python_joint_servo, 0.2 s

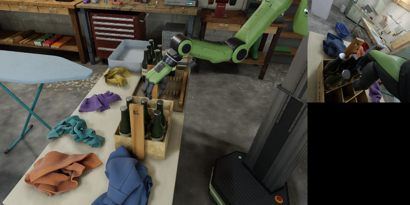R joints 34 0 76 -71 -13, 670 -165 266, 5 -14 -99, 98 18 2, 42, tips 14 18 124, 24 75 125, 6 75 126, -10 40 66. Torso joints 931. Base. Camera 966 481 773, -32 -72 -61, -92 40 1
arm.servo_j([0.594, 0.004, 1.328, -1.242, -0.234])
arm.gripper.move(0.042)
arm.move_thumb(0.014, 0.018, 0.124)
arm.move_index(0.024, 0.075, 0.125)
arm.move_middle(0.006, 0.075, 0.126)
arm.move_ring(-0.010, 0.040, 0.066)
torso.move(0.931)
base.move(0.000, 0.000, 0.000)

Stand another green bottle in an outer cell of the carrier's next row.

arm.servo_j([0.640, 0.077, 1.279, -1.206, -0.153])
arm.move_thumb(0.015, 0.018, 0.124)
